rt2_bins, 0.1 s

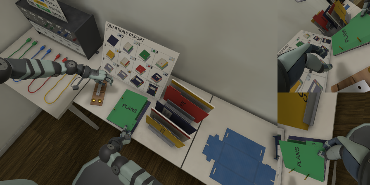R 414 1 43, 81 44 -39, -9 -55 -83, 0, tips 14 35 104, 20 46 106, 6 43 106, -8 36 47. L 564 206 97, 14 -27 -95, -46 83 -31, 30, tips 12 -18 104, 20 -61 105, 5 -61 105, -9 -34 55. Base. Camera 306 -150 841, 36 22 -91, 48 -88 -2

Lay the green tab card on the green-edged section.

0 128 128 128 128 128 128 255 128 126 129 128 129 128 129 130 129 128 128 128 128 128 128 128 128 128 158 128 128 128 128 128 128 128 128 128 128 128 128 128 128 128
